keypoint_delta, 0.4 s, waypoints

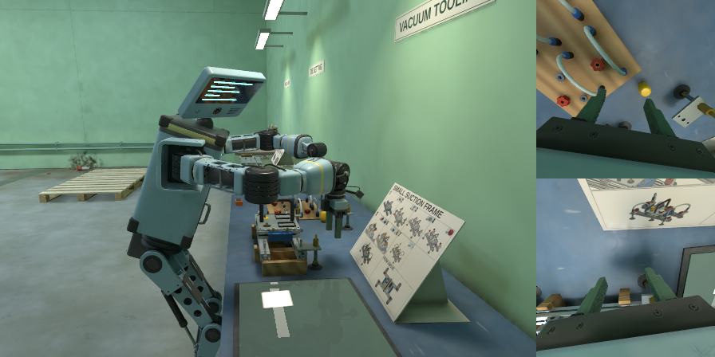R 223 422 1126, -1 100 0, 21 0 -98, 66. L 225 403 1567, 1 100 -1, 69 -1 -73, 66. Base. Camera 529, 0 20 98, 100 1 0

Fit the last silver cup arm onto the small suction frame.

R500500501500499500500499500 L500500501500500500500500500 B505530501
